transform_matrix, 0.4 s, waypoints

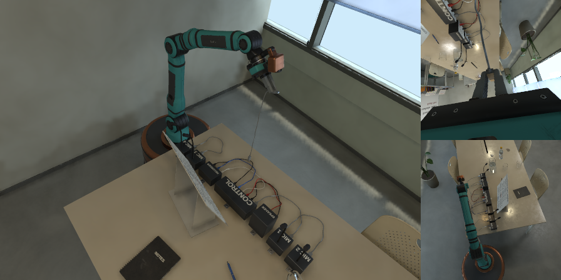R 596 437 1295, 58 46 -67, -62 78 0, 15. Base. Camera 1540 55 1929, -70 10 -71, 7 100 7
matrix: -0.525 -0.625 0.578 0.596 -0.421 0.781 0.461 0.437 -0.740 -0.002 -0.673 1.295; gripper: 0.015
base: 0.000 0.000 0.000

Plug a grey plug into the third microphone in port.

matrix: -0.499 -0.640 0.585 0.714 -0.420 0.769 0.483 0.567 -0.758 -0.004 -0.652 1.264; gripper: 0.000
